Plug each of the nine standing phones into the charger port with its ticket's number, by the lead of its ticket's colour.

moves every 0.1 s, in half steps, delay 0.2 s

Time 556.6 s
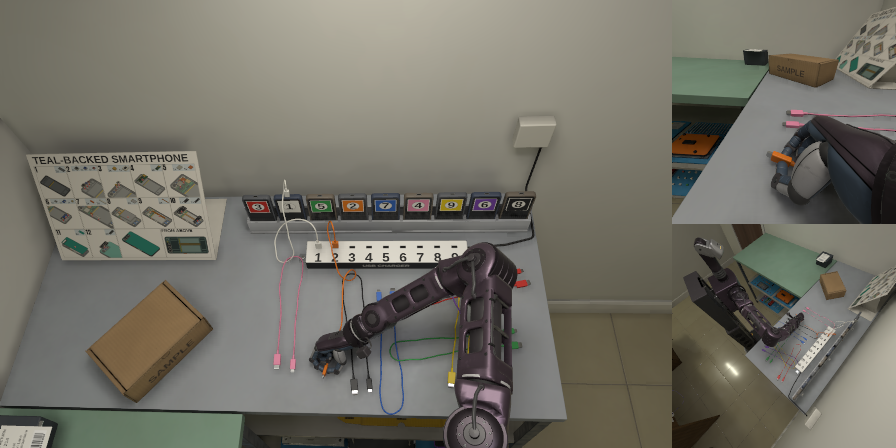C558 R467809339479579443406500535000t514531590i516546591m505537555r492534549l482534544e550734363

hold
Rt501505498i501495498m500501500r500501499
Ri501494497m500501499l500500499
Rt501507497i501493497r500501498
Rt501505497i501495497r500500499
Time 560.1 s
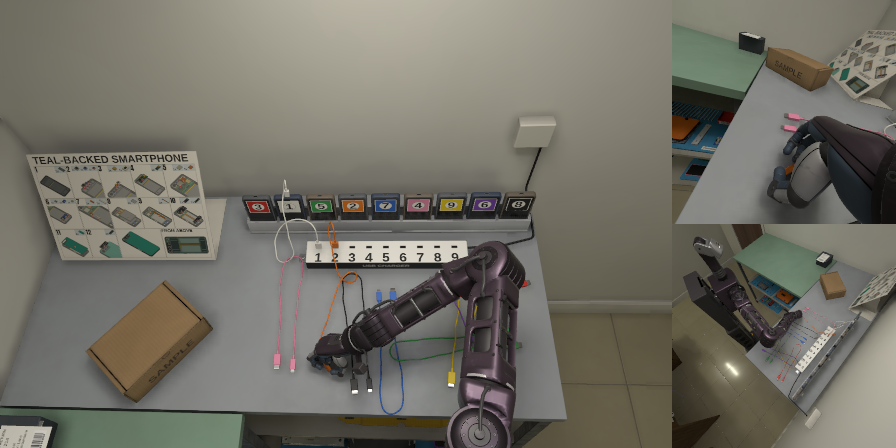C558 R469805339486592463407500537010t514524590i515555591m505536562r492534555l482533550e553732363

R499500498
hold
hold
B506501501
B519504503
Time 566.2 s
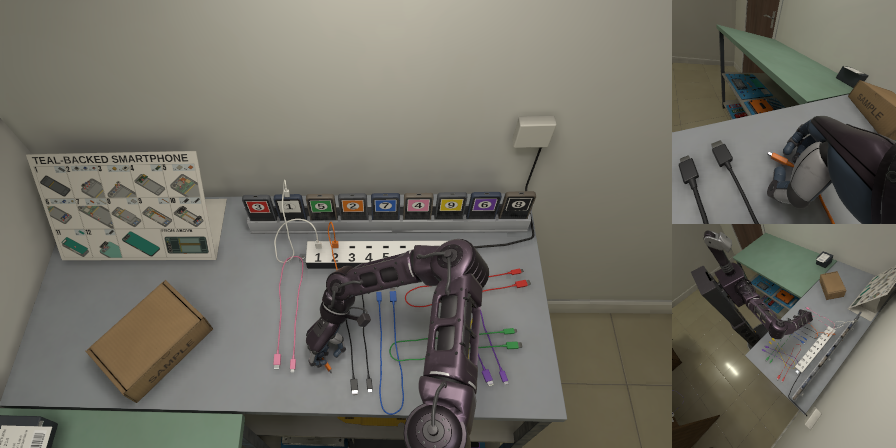C558 R471804345520593468415500448010t514524590i515555591m505537562r492534555l482533550e537731364

R495500497489498493500t500501500i500499500m499500500r500499500l500501500
R493500496484498490500t501504499i501496499m500500499r500500499l500500499
R490500495482498489500t500499500i500499500m500500501r500500501l500500501
R492500494479500487500t500503499i500496499m500500499r500500499l500500499
R492500494481498487500t500499500i500499500m500500501r500500501l500500501
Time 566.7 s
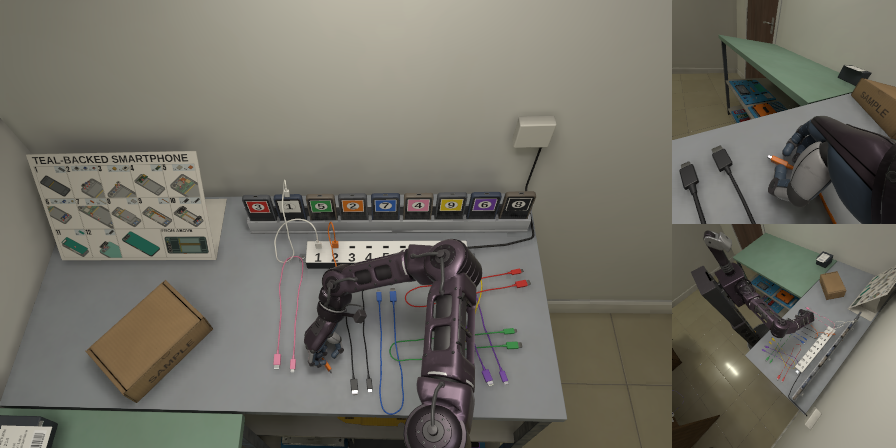C558 R470804344524589461415500447005t515527589i515552591m505536562r492534555l482533549e534732365

R492500494482498489500t500503499i500497499m500500499r500500499l500500499
R492506494487498491500t500499501i500502501m500500501r500500501l500500501
R497514497492500494500
R499522498
R499524498t500499501
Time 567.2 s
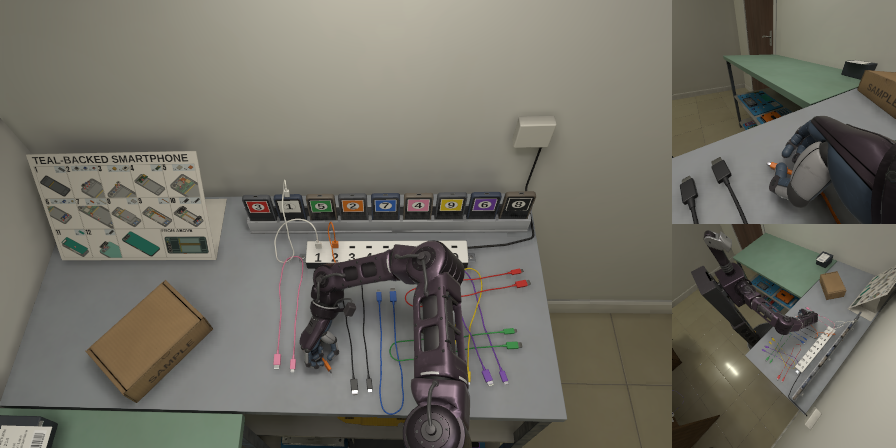C558 R469805343533580449416500446004t515527589i515551591m505536562r492534555l482533550e527735365

R501524498500500500500
R501522498
R501516498
R501512498
R501512498
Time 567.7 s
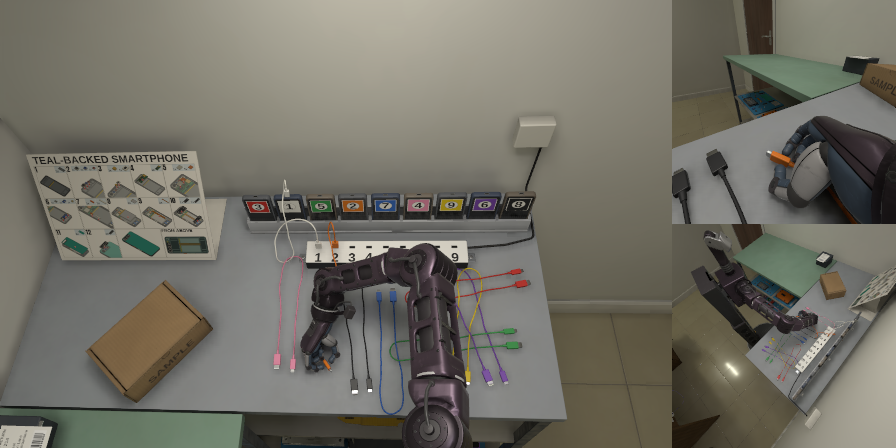C558 R469810343532579448416499446006t515526591i515552591m505536562r492534556l482533550e523737365

hold
hold
Rt500505500i500495500
hold
Ri500495500
Rt500503500i501495500
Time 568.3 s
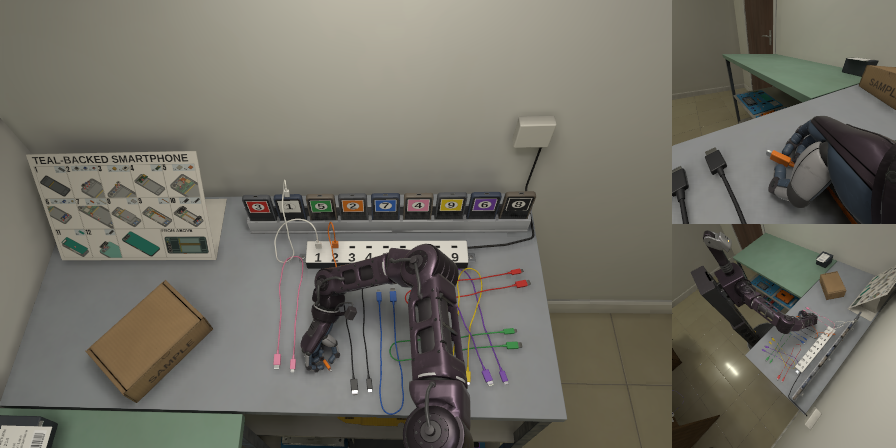C558 R469810343531580449416499446004t515527591i515551591m505536562r492534556l482533550e523737365

Rt500499500i500499500
Rt500504497i501495497m500500499r500500499l500500499
Rt501510495i502490494m500500497r500500497l500500498
Rt502513493i503488492
Rm500500497l500500498
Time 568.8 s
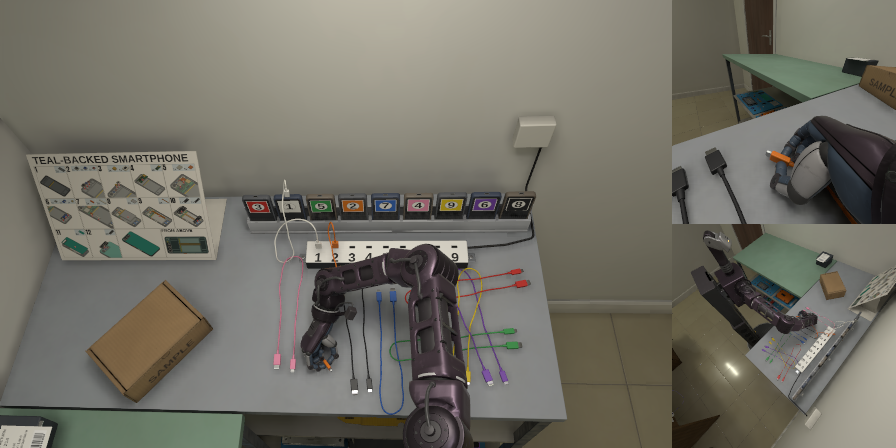C558 R469810343531580449416499446000t515530590i516547592m505536562r491533555l482533549e523737365

Rm500500497r500500498l500501498
R504506499r500500498
R506500498m500500497r500500498l500501498
R506490498
R504480499m500500497r500500498l500500498
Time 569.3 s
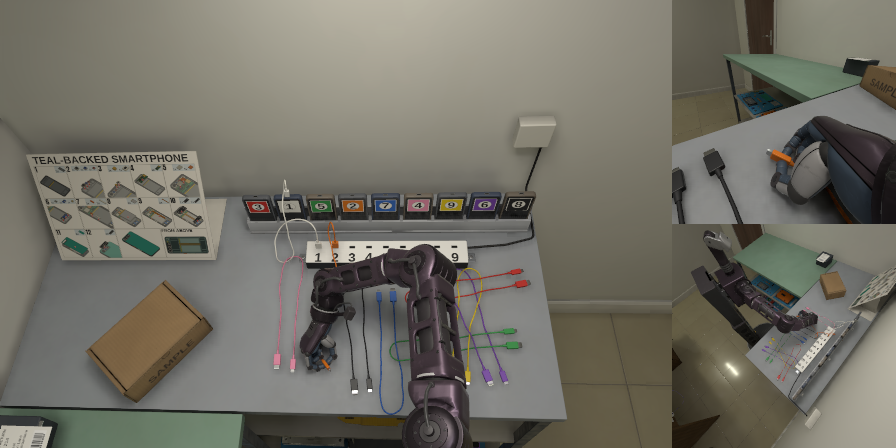C558 R468810343532580449416499446000t515531590i516546591m505536557r491533552l483533546e523737365

R501470498t501510495i502490494r500500498l500500498
R499468496t500506497i501493496m500501498r500501498
R499476496t500505498i501494497r500501498l500501499
R499488498m500501499
Rt501505498r500501499
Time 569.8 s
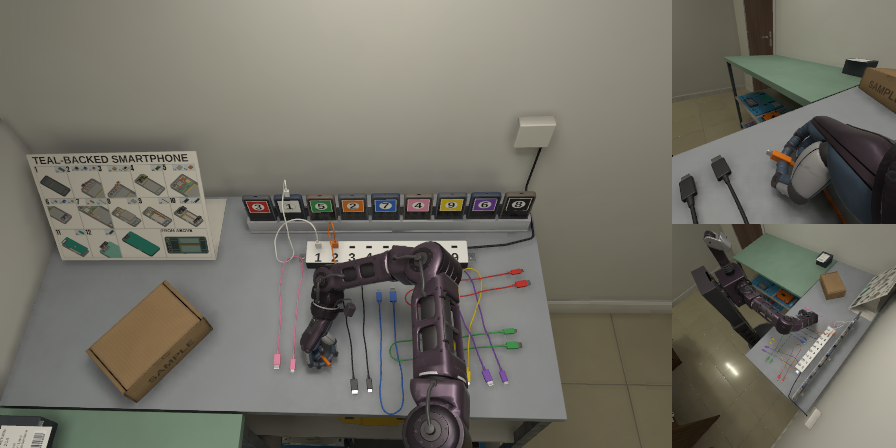C558 R469805343533579448416500446000t515531590i516546591m505537554r492534549l482534544e526735365

Rr500501499
hold
hold
R505490503501506502500
R509480508502514506500
